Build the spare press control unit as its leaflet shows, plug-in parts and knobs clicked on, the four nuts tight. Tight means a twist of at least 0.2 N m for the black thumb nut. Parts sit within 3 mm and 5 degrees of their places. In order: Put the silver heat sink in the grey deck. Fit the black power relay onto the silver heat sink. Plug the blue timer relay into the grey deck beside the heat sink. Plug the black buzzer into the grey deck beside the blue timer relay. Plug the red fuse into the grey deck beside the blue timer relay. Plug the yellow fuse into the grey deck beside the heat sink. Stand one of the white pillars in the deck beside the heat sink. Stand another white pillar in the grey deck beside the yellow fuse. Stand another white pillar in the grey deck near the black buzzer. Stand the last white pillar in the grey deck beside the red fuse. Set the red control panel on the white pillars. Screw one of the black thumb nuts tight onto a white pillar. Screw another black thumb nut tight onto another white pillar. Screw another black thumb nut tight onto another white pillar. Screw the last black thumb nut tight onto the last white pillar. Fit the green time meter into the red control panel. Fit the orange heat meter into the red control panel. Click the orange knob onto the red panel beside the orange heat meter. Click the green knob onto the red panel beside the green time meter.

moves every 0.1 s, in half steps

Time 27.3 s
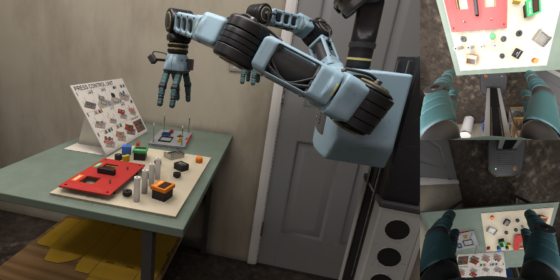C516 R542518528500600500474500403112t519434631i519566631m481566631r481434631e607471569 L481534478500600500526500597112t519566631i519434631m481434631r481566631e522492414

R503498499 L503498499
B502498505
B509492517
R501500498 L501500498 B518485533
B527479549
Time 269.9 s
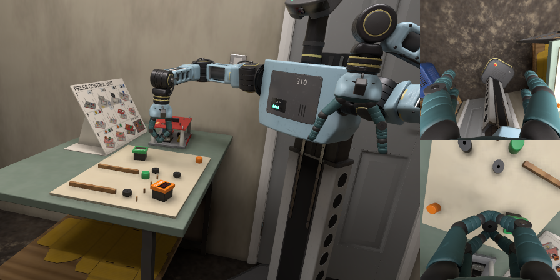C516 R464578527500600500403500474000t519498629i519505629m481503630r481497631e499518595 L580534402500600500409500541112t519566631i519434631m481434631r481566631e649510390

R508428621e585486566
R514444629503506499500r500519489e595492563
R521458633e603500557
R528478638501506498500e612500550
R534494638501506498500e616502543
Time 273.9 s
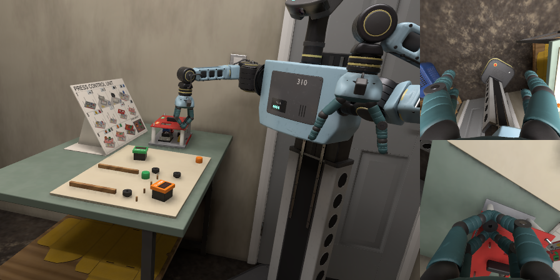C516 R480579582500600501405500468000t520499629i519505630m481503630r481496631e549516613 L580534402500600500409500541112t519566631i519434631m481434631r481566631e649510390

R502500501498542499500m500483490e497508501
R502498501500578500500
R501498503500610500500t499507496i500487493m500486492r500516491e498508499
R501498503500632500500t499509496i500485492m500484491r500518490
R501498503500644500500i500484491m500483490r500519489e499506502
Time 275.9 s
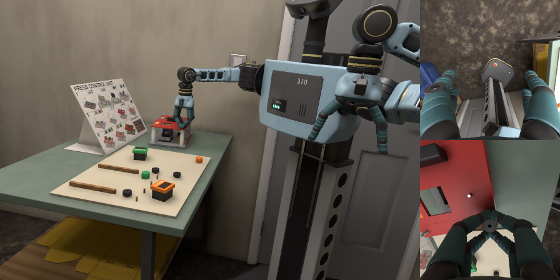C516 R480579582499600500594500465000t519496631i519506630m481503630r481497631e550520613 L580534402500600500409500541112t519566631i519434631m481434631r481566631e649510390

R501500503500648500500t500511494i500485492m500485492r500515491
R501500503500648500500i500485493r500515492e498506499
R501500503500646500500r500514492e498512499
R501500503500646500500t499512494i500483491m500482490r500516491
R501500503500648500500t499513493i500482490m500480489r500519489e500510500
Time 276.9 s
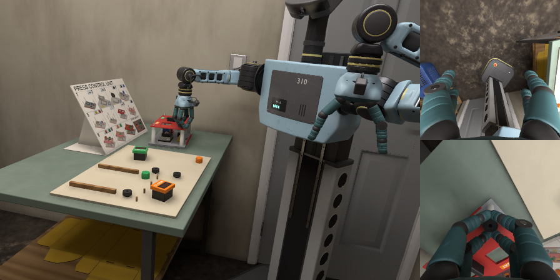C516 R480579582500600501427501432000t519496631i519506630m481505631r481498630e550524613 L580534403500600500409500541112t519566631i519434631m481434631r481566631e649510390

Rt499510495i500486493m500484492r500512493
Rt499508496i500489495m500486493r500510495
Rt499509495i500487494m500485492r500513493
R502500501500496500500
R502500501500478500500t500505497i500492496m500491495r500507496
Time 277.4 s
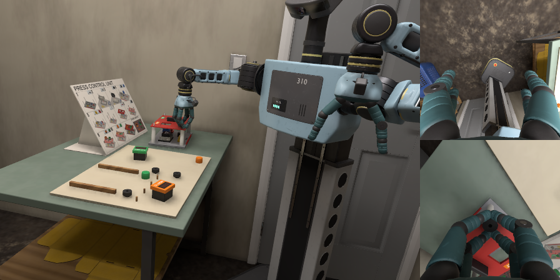C516 R480579582500600501425501434000t519496631i519507630m481505631r481498630e549523613 L580534403500600500409500541112t519566631i519434631m481434631r481566631e649510390

R502500501500452500500t500497499i500501499m500501498r500496499e502498501
R500498500500414500500t500491500i500507500m500508500r500489500
R502498501500382500500i500507501m500511501r500488501e502496501
R502498501500360500500t499493501i500506501m500510501r500490501
R502500501500354500500m500505501r500496501e503500499
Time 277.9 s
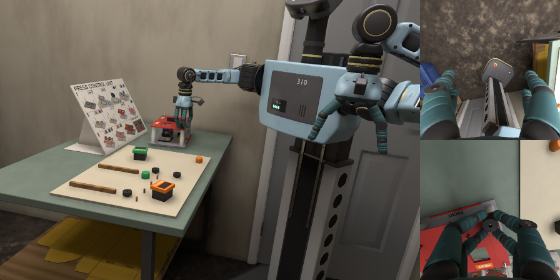C516 R480579582500600501478501403010t519487631i519513631m481513631r481487631e550522613 L580534403500600500409500541112t519566631i519434631m481434631r481566631e649510390

R500500500500352500500t500499500i500501500m500501500
R500500500500352500500e500494500
R502500501500350500500
R503498499500350500500e500496500
R503498499500350500500
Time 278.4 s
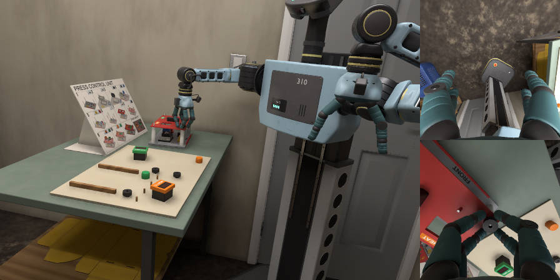C516 R480579582499600500576500436012t519486631i519514631m481514631r481486631e550521613 L580534403500600500409500541112t519566631i519434631m481434631r481566631e649510390

R500500500500352500500e502500501
R500500500500352500500
R500500500500352500500e499494502
R502500501500350500500
R502498501500350500500e501496498
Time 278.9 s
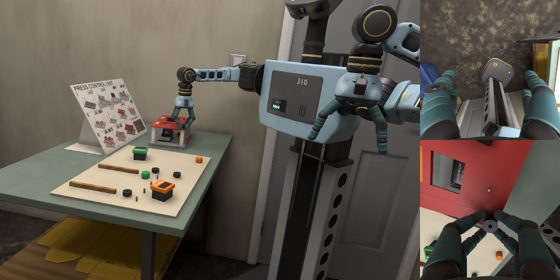C516 R480579582500600500596500528012t519486631i519514631m481514631r481486631e550519613 L580534403500600500409500541112t519566631i519434631m481434631r481566631e649510390

R502498501500350500500
R502498501500352500500e500500500
R502500501500352500500
R502500501500352500500e500500500
R500500500498352499500
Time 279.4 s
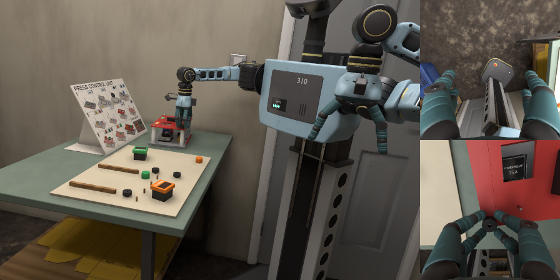C516 R480579582501600500519500598012t519486631i519514631m481514631r481486631e549518613 L580534403500600500409500541112t519566631i519434631m481434631r481566631e649510390

R500500500498352499500e500498500
R500498500498352499500
R502498501499350502500e500500500
R502500501500350500500
R502500501500350500500e500498500
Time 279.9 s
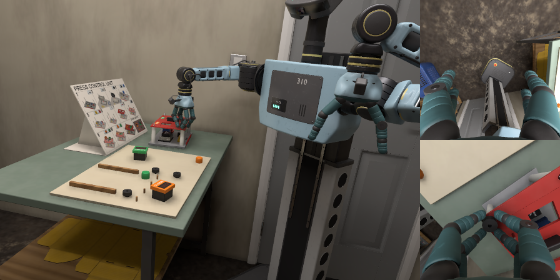C516 R480579582501600500415500553012t519486631i519514631m481514631r481486631e549517613 L580534403500600500409500541112t519566631i519434631m481434631r481566631e649510390

R500500500500352500500
R500500500500360500500e499502502
R502500501500400500500
R502498501500446500500
hold
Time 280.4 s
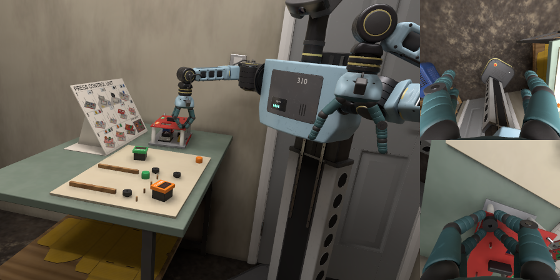C516 R480579582500600501405500469012t519486631i519514631m481514631r481486631e549517613 L580534403500600500409500541112t519566631i519434631m481434631r481566631e649510390

hold
hold
R500500500500506500500t500504500i500495500m500495500r500506500
R500500500500512500500
R502500501500530500500t500504500i500495500m500495500r500506500
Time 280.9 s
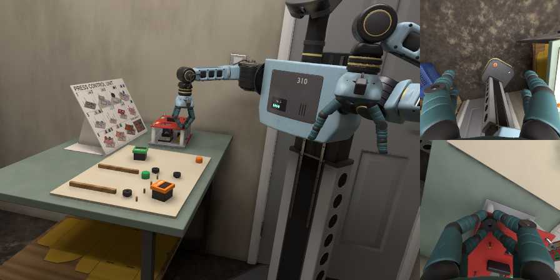C516 R480579582500600501405501470006t519489631i519511631m481511631r481489631e549517613 L580534403500600500409500541112t519566631i519434631m481434631r481566631e649510390

R502500501500552500500t500504500i500495500m500495500r500506500
R502500501500588500500t500505500i500495500m500495500r500505500e500504500
R500500500500618500500t500505500i500497500m500495500
R500498500500638500500t500502499i500497499m500497499r500504498e501508503
R502498501500646500500t500507497i500489495m500488495r500512494
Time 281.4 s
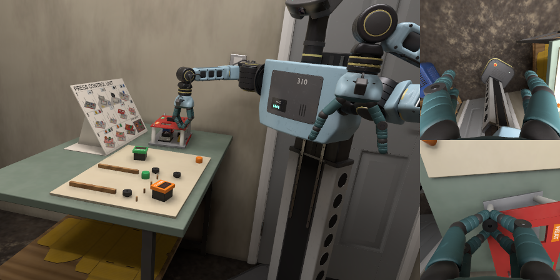C516 R480579582501600500406501534000t519493631i519507631m481507632r481494632e549517613 L580534402500600500409500541112t519566631i519434631m481434631r481566631e649510390

R502500501500648500500t500511494i500483491m500482490r500519490e504506501
R502500501500648500500t500513494i500481490m500480489r500521489e504508499
R502498501500648500500m500480489r500520489
R502498501502648501500i500482490e504506499
R502498501502648501500
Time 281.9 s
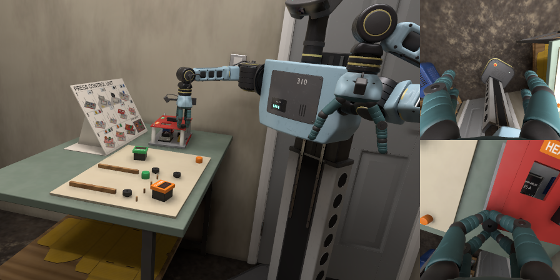C516 R480579582501600499486501599000t519494631i519505631m481506631r481496631e549518613 L580534403500600500409500541112t519566631i519434631m481434631r481566631e649510390

R502498501502648501500e504506501
R502498501500648500500e504510499
R502498501500648500500
R500498500500648500500e502506501
R502498501500648500500e503508499
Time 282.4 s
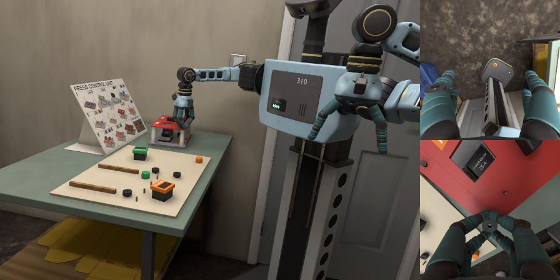C516 R480579582500600499574500567000t519494631i519505631m481506631r481496631e550519613 L580534403500600500409500541112t519566631i519434631m481434631r481566631e649510390

R500498500500648500500
R500498500500648500500e498504499
R500498500502648501500e500508500
R502498501502648501500
R500498500500648500500e500508500
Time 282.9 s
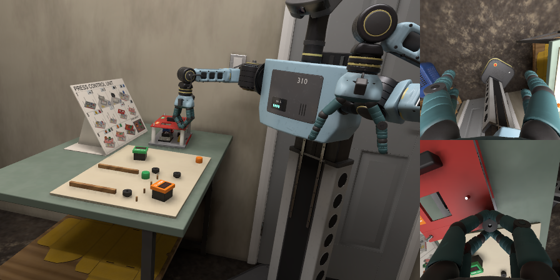C516 R480579582499600500589501455000t519494631i519505631m481506631r481496631e550521613 L580534403500600500409500541112t519566631i519434631m481434631r481566631e649509390

R502498501500648500500
R502498501500648500500e498512499
R502498501500648500500
R502498501500650500500e498512499
R501498503500650500500
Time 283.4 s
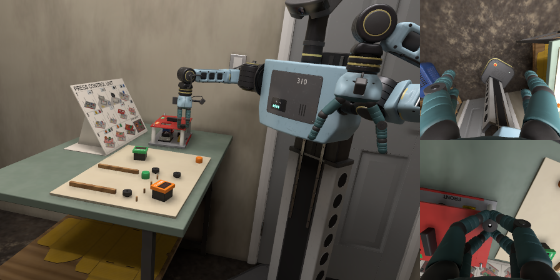C516 R480579582500600501502501400000t519494631i519505631m481506631r481496631e550522613 L580534403500600500409500541112t519566631i519434631m481434631r481566631e649510390

R502498501500648500500e498512499
R502498501500640500500
R502498501500600500500
hold
R502498501499518502500
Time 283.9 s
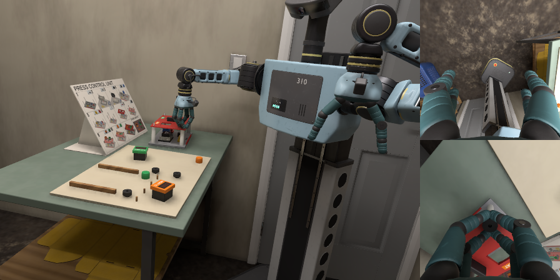C516 R480579582501600501426501432000t519494631i519505631m481506631r481496631e549523613 L580534403500600500409500541112t519566631i519434631m481434631r481566631e649510390

Rt499508496i500487494m500486493r500514493
hold
hold
R502498501500476500500t500507497i500489495m500487494r500512494e500502500
R502498501500450500500t500501499i500497497m500495497r500504497
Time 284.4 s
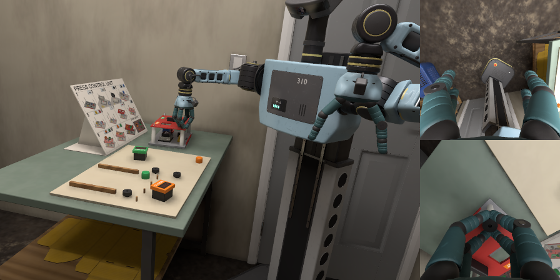C516 R480579582500600501425500433000t519494631i519505631m481507631r481496631e550523613 L580534403500600500409500541112t519566631i519434631m481434631r481566631e649510390

R502498501500412500500t500494500i500505499m500504499r500494499e500496500
R500498500500382500500t500492501i500508500m500507500r500491500e500498500
R502498501500362500500
R502500501500354500500e500490500
R502500501500350500500t500499500e500492500
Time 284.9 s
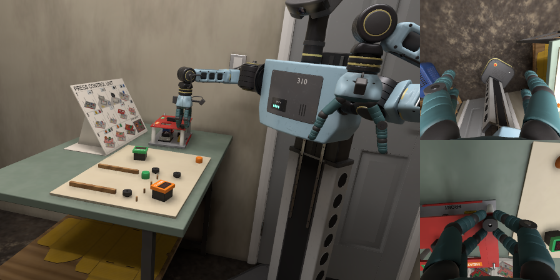C516 R480579582499600500498500400011t519486631i519513631m481513631r481487631e550522613 L580534403500600500409500541112t519566631i519434631m481434631r481566631e649510390

R500500500500350500500m500501500
R500498500500350500500e502496501
R500500500500352500500
R502500501500352500500e500496500
R502500501500350500500
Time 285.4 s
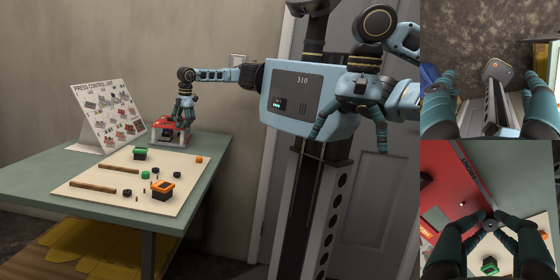C516 R480579582500600500583500444012t519486631i519514631m481514631r481486631e550520613 L580534403500600500409500541112t519566631i519434631m481434631r481566631e649509390

R502498501500350500500e501494503
R502498501499350502500 Le497500501
R501498498499352502500e498496499
R500498500499352502500e500496500
R502500501500350500500e497500501
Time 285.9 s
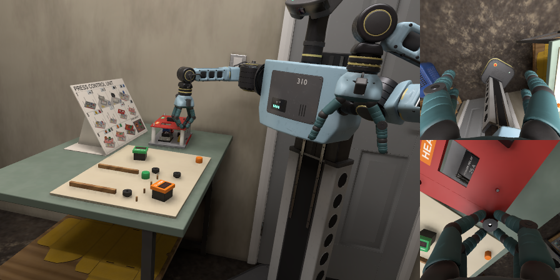C516 R480579582500600499582500557012t519486631i519514631m481514631r481486631e549519613 L580534403500600500409500541112t519566631i519434631m481434631r481566631e649510390

R502500501500350500500
R502500501500350500500e497496501
R500498500499352502500
R502500501499352502500e497498501
R502500501500352500500
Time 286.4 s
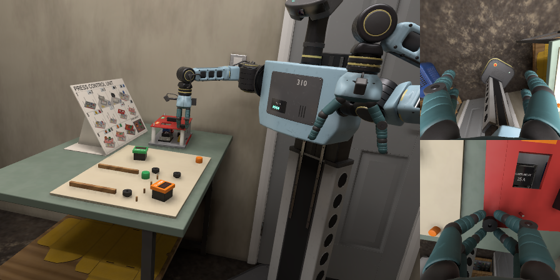C516 R480579582500600500486500599012t519486631i519514631m481514631r481486631e549518613 L580534403500600500409500541112t519566631i519434631m481434631r481566631e649510390

R502500501500350500500e497498501
R500500500500350500500
R500498500500350500500e499502502
R502500501500352500500
R502498501500352500500e500502500
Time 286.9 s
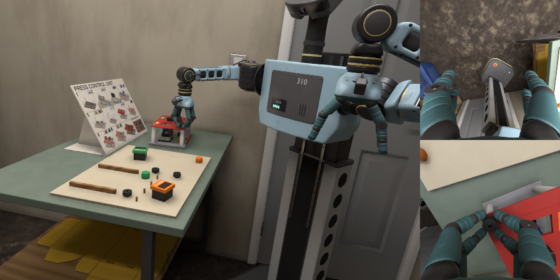C516 R480579582500600500406500533012t519486631i519514631m481514631r481486631e549517613 L580534403500600500409500541112t519566631i519434631m481434631r481566631e649509390

R502500501500360500500
R500498500500400500500
R500500500500446500500
hold
hold
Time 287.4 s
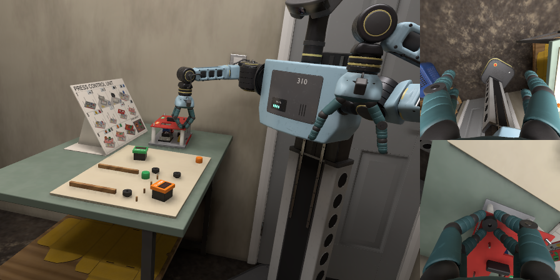C516 R480579582500600501405500468012t519486631i519514631m481514631r481486631e549516613 L580534403500600500409500541112t519566631i519434631m481434631r481566631e649509390

hold
hold
R502498501500504500500t500505500i500495500m500495500r500506500
R502498501500512500500
R502500501500530500500t500506500i500495500m500495500r500506500e500506500
R502500501500554500500t500506500i500495500m500495500r500506500
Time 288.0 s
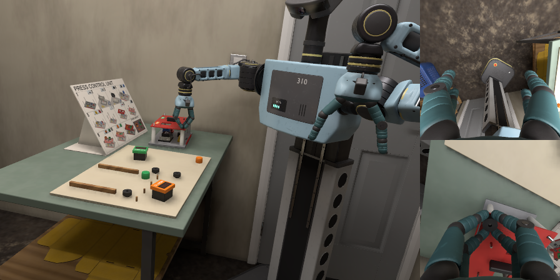C516 R480579582500600501403500477001t519492631i519509631m481509631r481492631e549516613 L580534403500600500409500541112t519566631i519434631m481434631r481566631e649509390

R500500500500588500500i500495500m500495500e499510502
R500498500500618500500t500503499i500497499m500496499r500504499
R500500500500638500500t500508496i500489495m500488494r500512494e499506502
R502500501500646500500t500513493i500483491m500481490r500519490
R502500501500648500500t500514493i500481490m500480489r500520489e501504503
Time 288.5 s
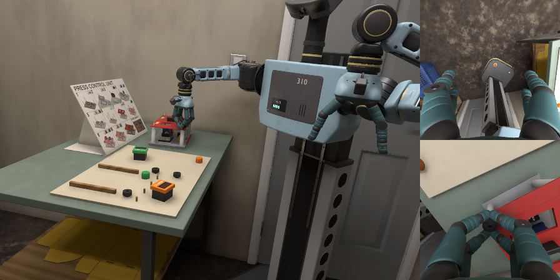C516 R480579582501600500421501562000t519495631i519506631m481506631r481495631e549517613 L580534403500600500409500541112t519566631i519434631m481434631r481566631e649510390

R502498501500648500500i500481490e502504501
R502498501500648500500e504508499
R502498501500648500500
R502498501502648501500e504506501
R502498501502648501500
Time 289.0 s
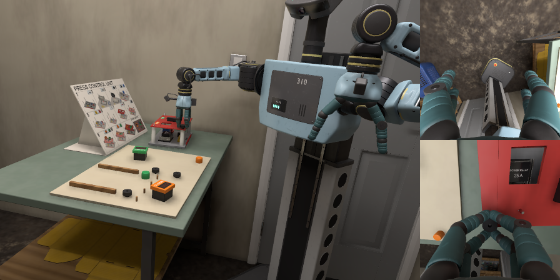C516 R480579582501600499518500598000t519495631i519506631m481506631r481495631e549518613 L580534403500600500409500541112t519566631i519434631m481434631r481566631e649510390

R502498501502648501500e504510499 Le499504497
R502498501500648500500
R502498501500648500500e504512499
R502498501500648500500
R500498500500648500500e500508500
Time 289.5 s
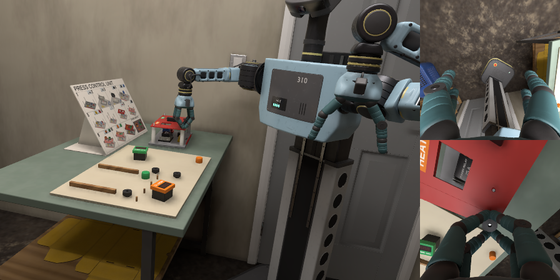C516 R480579582500600499596500529000t519495631i519505631m481506631r481495631e550519613 L580534403500600500409500541112t519566631i519434631m481434631r481566631e649509390

R500498500500648500500
R500498500502648501500e500512500
R502498501500648500500
R502498501500648500500e498508499
R502498501500648500500e500506500 Le500502500
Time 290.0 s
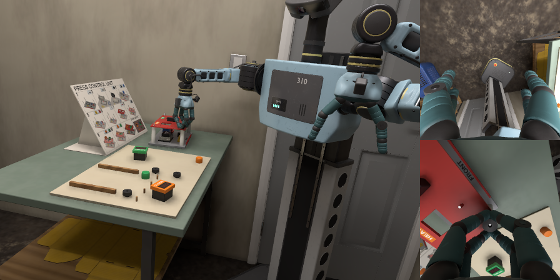C516 R480579582499600500578500437000t519495631i519506631m481506631r481496631e550521613 L580534403500600500409500541112t519566631i519434631m481434631r481566631e649510390

R500498500500648500500
R500498500500648500500e498510499
R502498501500648500500
R502498501500648500500e498510499
R502498501500648500500e498508499
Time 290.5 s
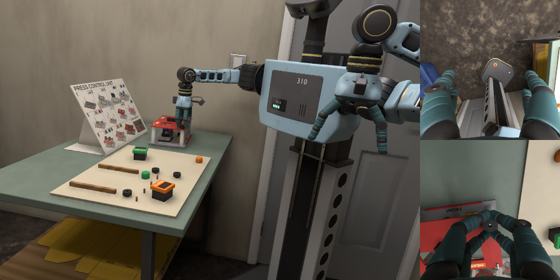C516 R480579582500600501470501405000t519495631i519506631m481506631r481496631e550522613 L580534403500600500409500541112t519566631i519434631m481434631r481566631e649510390

R502498501500640500500e498510499
R502498501500600500500
R502498501500554500500
hold
Rt499509496i500487494m500486493r500514493
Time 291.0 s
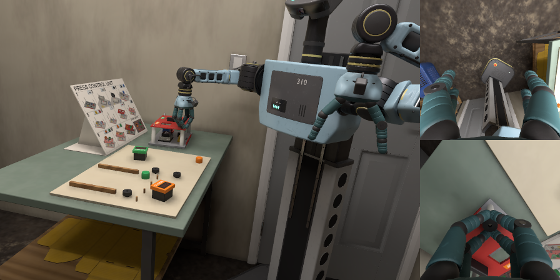C516 R480579582500600501424501435000t519495631i519506631m481506631r481496631e549523613 L580534403500600500409500541112t519566631i519434631m481434631r481566631e649510390

hold
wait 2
R500498500500478500500r500513493
R500498500500452500500t500505497i500492495m500491495r500508495e500502500
R502498501500412500500t500497499i500501498m500500498r500498498
R502498501500382500500t500492500i500507500m500507500r500492500e504496501
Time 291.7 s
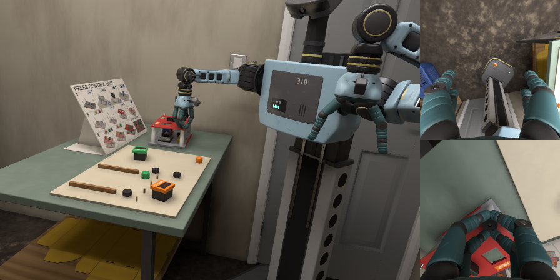C516 R480579582500600501441501419000t519494630i519507630m481506630r481495630e549523613 L580534403500600500409500541112t519566631i519434631m481434631r481566631e649510390

R502498501500360500500t500492501i500507501m500509501r500491501
R502498501500354500500t500494501i500506501m500510502r500492501e502494501
R500498500500352500500r500496500
R500500500500350500500i500501500m500502500r500499500e502494501
R500500500500350500500m500499500
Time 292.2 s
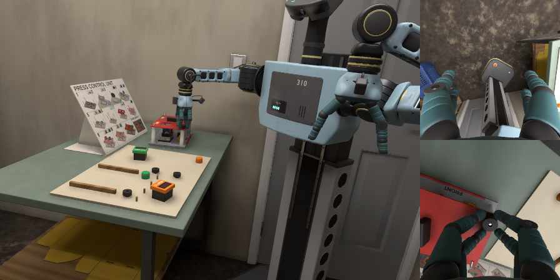C516 R480579582499600500541501409012t519486631i519514631m481516631r481486631e550521613 L580534403500600500409500541112t519566631i519434631m481434631r481566631e649510390

R502500501500350500500e503500499
R502500501500352500500
R502500501500352500500e500496500
R502500501500352500500
R503498499500350500500e502500501
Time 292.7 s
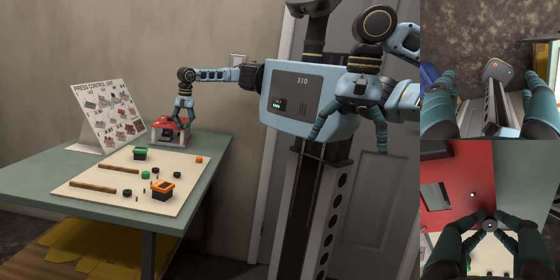C516 R480579582500600500600500495012t519486631i519514631m481514631r481486631e550520613 L580534403500600500409500541112t519566631i519434631m481434631r481566631e649510390

R501498498500350500500
R500500500500350500500e499494502
R502500501500352500500e500496500
R502498501499352502500
R502498501499352502500e500494500
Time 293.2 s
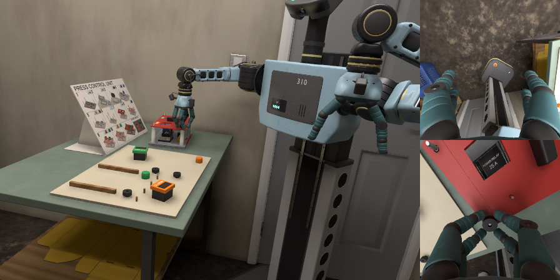C516 R480579582500600500550500587012t519486631i519514631m481514631r481486631e549519613 L580534403500600500409500541112t519566631i519434631m481434631r481566631e649510390

R502500501500352500500e498494499
R502500501500350500500
R500498500500350500500e497496503
R500500500500350500500
R500500500500352500500e497500501
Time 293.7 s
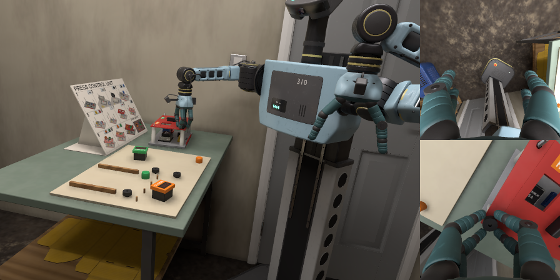C516 R480579582500600500445500584012t519486631i519514631m481514631r481486631e549517613 L580534403500600500409500541112t519566631i519434631m481434631r481566631e649510390

R502500501500352500500
R502498501500352500500e500500500
R502498501500352500500
R500500500500360500500e497502501
R500500500500400500500
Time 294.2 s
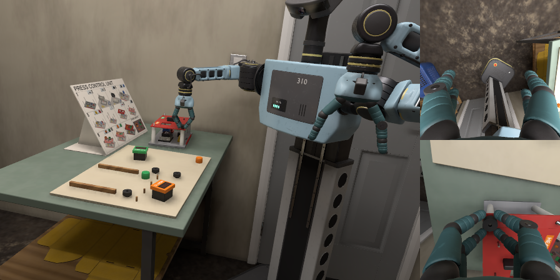C516 R480579582500600500400500501012t519486631i519514631m481514631r481486631e549516613 L580534403500600500409500541112t519566631i519434631m481434631r481566631e649510390

R500500500500446500500
hold
hold
hold
R502498501500504500500t500506500i500495500m500495500r500505500
